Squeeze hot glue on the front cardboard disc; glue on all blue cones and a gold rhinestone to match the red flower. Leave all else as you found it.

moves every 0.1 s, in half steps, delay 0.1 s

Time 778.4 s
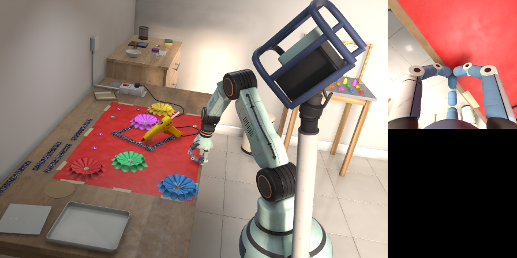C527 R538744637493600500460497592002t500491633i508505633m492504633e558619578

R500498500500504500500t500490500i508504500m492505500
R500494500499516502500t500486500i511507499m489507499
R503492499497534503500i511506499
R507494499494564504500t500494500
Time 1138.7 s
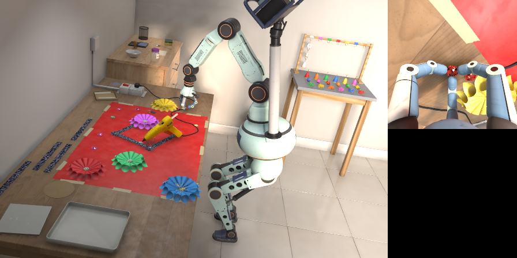C527 R520743785500600500402500478020t500480632i516510632m486508632e562608760

R488502448500470500500i496500499m504498498
R482500452500468500500
R479500455500468500500
R477502454498468499500i496498498
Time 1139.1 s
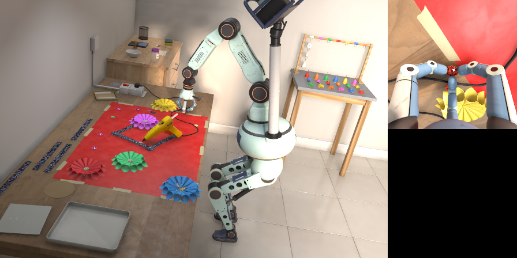C527 R517743774500600500410500456020t500480632i516511633m486508632e561608756

R477502454498466499500
R475502454499468502500m504499498
R477502454499472502500
R482500463500480500500
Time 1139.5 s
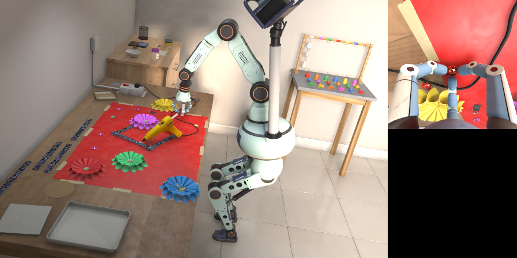C527 R512744764500600500424500435020t500480632i516511633m486508632e559609752

R489500478500490500500
hold
hold
R500500500
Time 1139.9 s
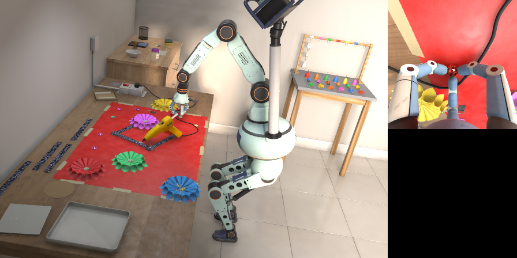C527 R510744760500600500428500430020t500480632i516511633m487509632e559609750

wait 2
R497504497
R495508496
R497508497
R498506499
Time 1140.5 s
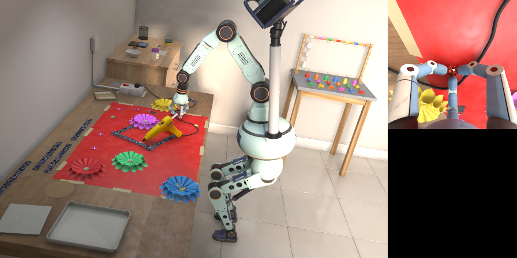C527 R509745759500600500428500430020t500480632i516511633m487509632e557610750

R500504500
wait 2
Rt500501499i498499499m501499499
Rt500500501i499500500m500499500
Rt500498500i502501500m498501500
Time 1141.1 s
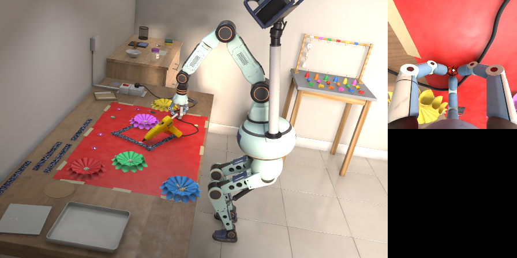C527 R509745759500600500428500430020t500480632i516511632m487509632e557610750

Rt500495500i504502500m496502500
Rt500494500i506503500m492505500
R500502500i504501500m493504500
Rm495502500
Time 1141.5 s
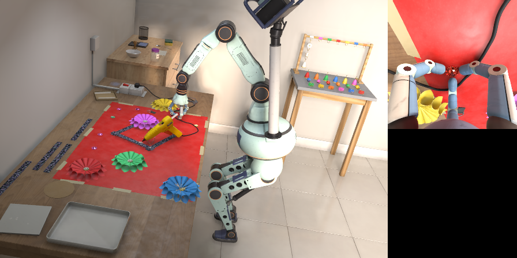C527 R509746759500600500428500430031t500475632i520513632m481512632e557610750

Ri502500501
Ri502500501
Rt500499501
R500500500i502500501
R500496500
R500488500
R500482500t500501500
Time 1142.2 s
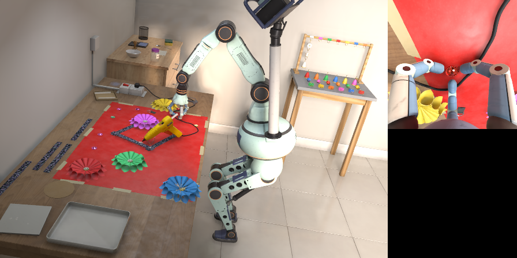C527 R509745759500600500428500430034t500474633i522512633m479512632e558609750

R500484500i499500500
R502492501
hold
R500500500
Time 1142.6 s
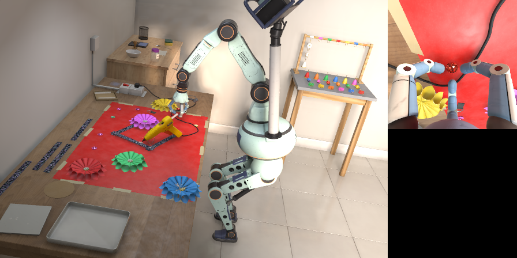C527 R509742759500600500428500430033t500475633i521512633m479512632e559608750

hold
R500496500500504500500
R499488502498512499500
R500484517494534498500
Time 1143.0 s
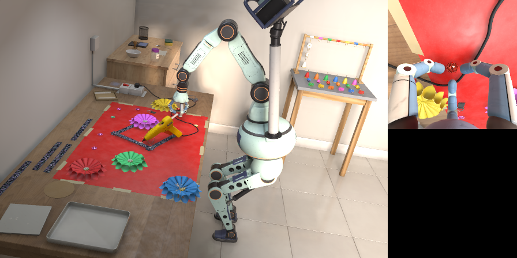C527 R509741759500600499425500433033t500475633i521512633m479512632e560608750

R500488539491564496500
R499494551490582494500
R499498556490588492500
R499500556488590491500
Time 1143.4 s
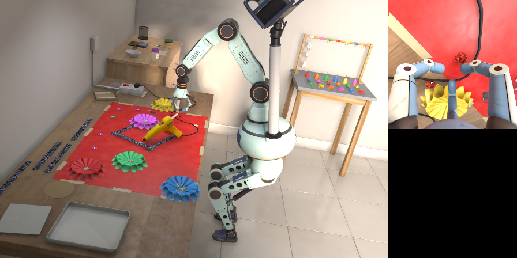C527 R509739769502600492401500484033t500475633i521512633m479512632e560609756

R501502556489586489500
R500502549493568491500
R499500530496538494500
R499500513499516497500
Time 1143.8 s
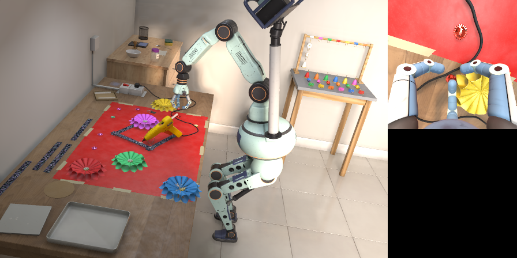C527 R509739779502599484406508533033t500475633i521512633m479512632e559611762

R500500506
hold
hold
hold
R500504500
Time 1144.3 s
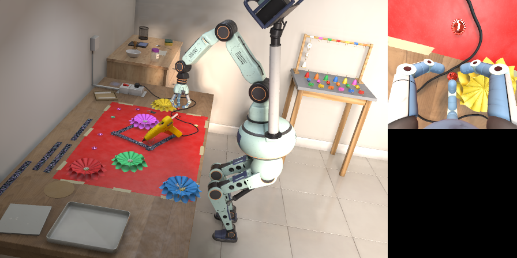C527 R509739779502599485407508535033t500475633i521512633m479512632e559611762

R500508500
R500514500
R500520500
R500518500
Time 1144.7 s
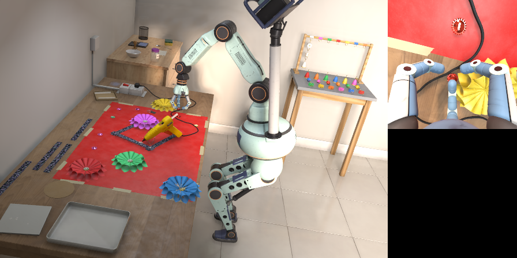C527 R509742779502599485407508535033t500475633i521512633m479512632e557613763

R500512500
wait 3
Rm499501502
R500502500
R502502505
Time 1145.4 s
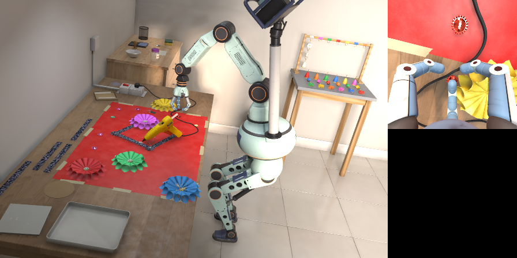C527 R509744780502599485406507535033t500475633i521512633m479512632e556614763

R506502511m499501502
R512502520
R515502527m498501503
R518502531
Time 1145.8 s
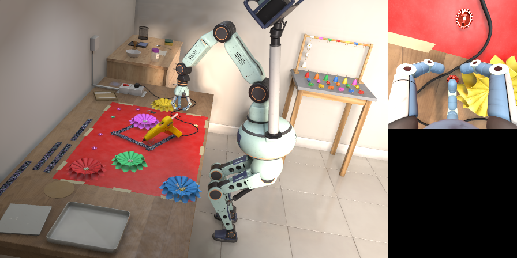C527 R511744784502599485406507535032t500475633i521512633m481512632e557614765

R520502532m497501503
R519502533
R518504531m495502503
R515504523
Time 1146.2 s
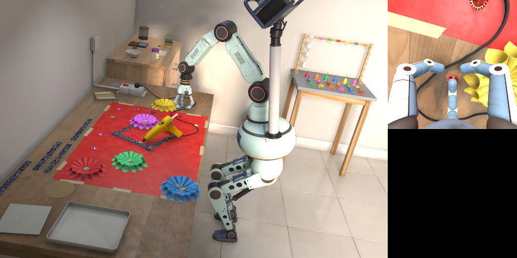C527 R515743790502599485406507535032t500475633i521512633m481512632e559613768

R509504514
Rm495502503
R501502503m495502503
R502494501500496500500m494502503
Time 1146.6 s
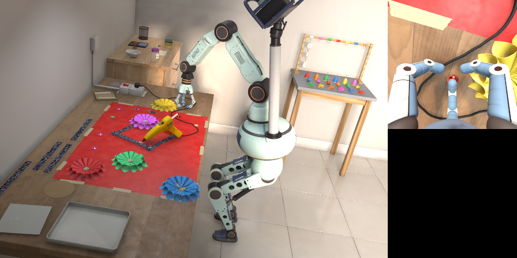C527 R516743792502599485406507535032t500475633i521512633m480512633e559613769

R500486504504486501500
R498488516513454505500m497501501
R496496526520426510500m502499498
R496500526519434507500m503499498
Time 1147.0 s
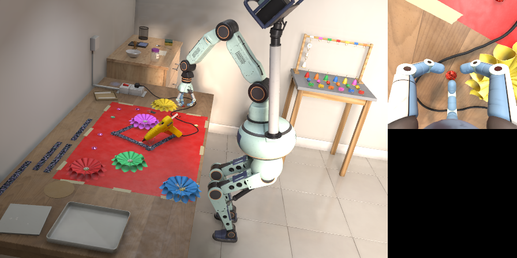C527 R516742796501600494400501503035t500475633i521512633m475513635e561611767

R497500518512460503500m503499498
R497500507506482502500
R499500502502494501500
Rm501500500
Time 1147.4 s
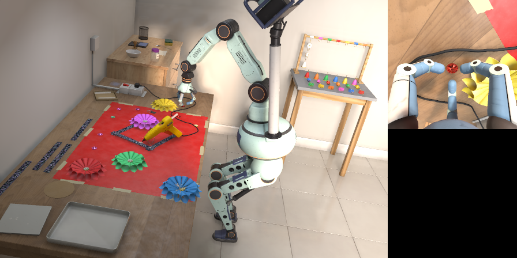C527 R516742798500600500401500484034t500475633i521512633m478512633e561611767

hold
hold
R499508502
R499518502
R499520502
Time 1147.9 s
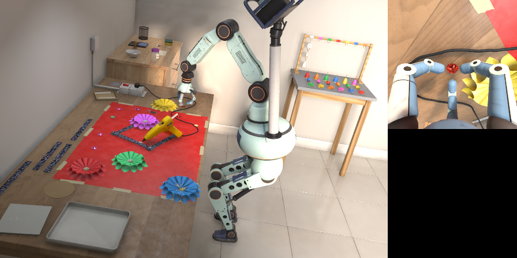C527 R515743799500600500401500484033t500475633i521512633m479512633e560612767

R500518500
hold
hold
R500502500
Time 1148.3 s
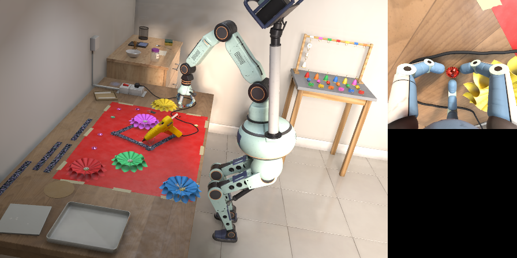C527 R515745799500600500401500484033t500475633i521512633m479512633e559613768

hold
Rt500505500i496497500m504497500
hold
Ri496497500m504497500
R500504500t500503500i496498500m505498500
Rt500503500i496498500m504498500
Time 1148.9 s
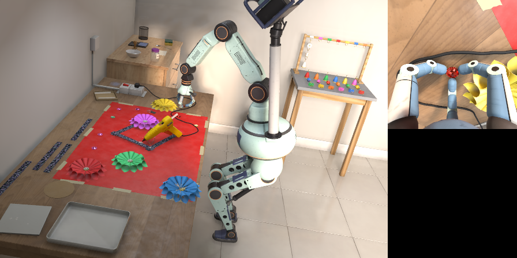C527 R515746799500600500401500484024t500480632i517510632m482510632e559613768

Rt500503500i496498500m504498500
R500502500t500499500i499500500m501500500
Rt500501499i497498498m504498498
Rt500501498i496498497m504498497
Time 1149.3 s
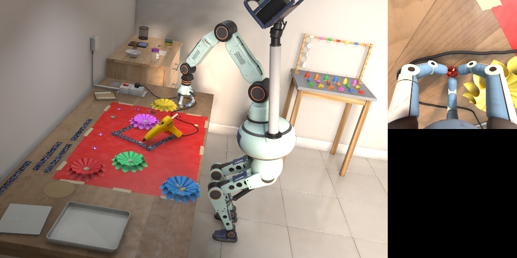C527 R515745799500600500401500484021t500481633i516509633m484509633e559613768

hold
hold
hold
Ri497499499m502498499
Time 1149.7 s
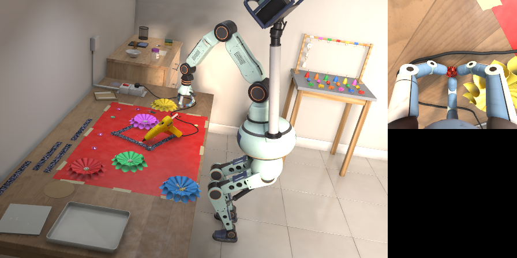C527 R515746799500600500401500484020t500480632i515509632m485508632e559613768

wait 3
R500500500
Ri498497499m503499499
R500498500
hold
R500498500
hold
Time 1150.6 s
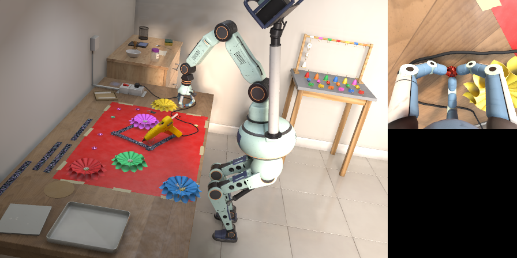C527 R516745799500600500401500484020t500480632i515508632m485508632e559613768

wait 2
R500496500
R501492498
R506490485
R511490468
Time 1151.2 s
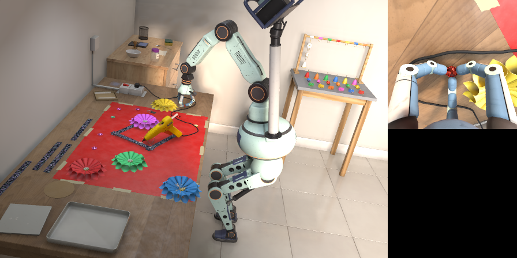C527 R516744798500600500401500484020t500480632i515508632m485508632e560612767

R517494453
R520498445
R518500438
R511500435500502500500
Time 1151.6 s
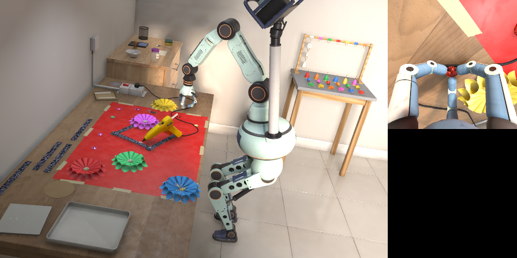C527 R519743788500600500401500484020t500480632i515508632m485508632e562608761

R504500431500506500500
R498498430500510500500
R493498431498514499500
R491500430498518499500
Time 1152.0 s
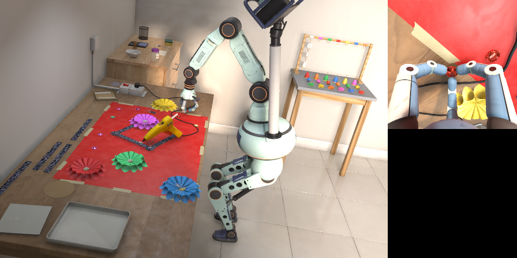C527 R520743773500600501401500490020t500480632i515508632m485508632e563606754

R489500429499518502500
R484498431499518502500i497499498m502498498
R474500440498518499500
R464502449498516499500
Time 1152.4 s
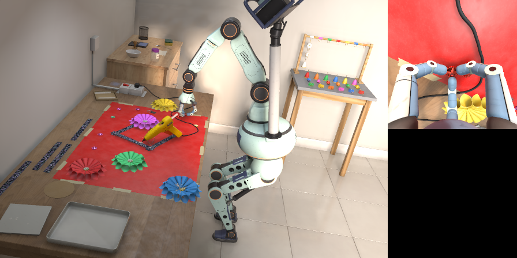C527 R517742757500600501400500503020t500480632i515508632m485508632e562606748

R457502461498514499500
R454502471500514500500
R449504476499512502500
R453502477499510502500
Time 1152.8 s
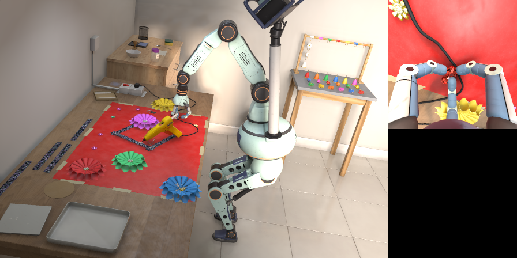C527 R507743749500600501401500514020t500480632i515508632m484508632e557610746

R465502484
R481502493500502500500
R493500497
hold
